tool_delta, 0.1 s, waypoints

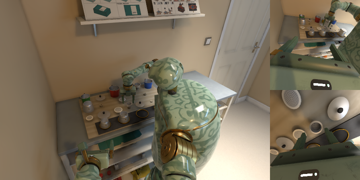R -50 693 936, 0 100 -1, 100 0 7, 64. L -159 547 430, -7 32 95, 100 -2 8, 110. Base. Camera 1637, 0 53 85, 100 0 0

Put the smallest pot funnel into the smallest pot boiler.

R509504505500502500500 L500500500500501499500 B500500500
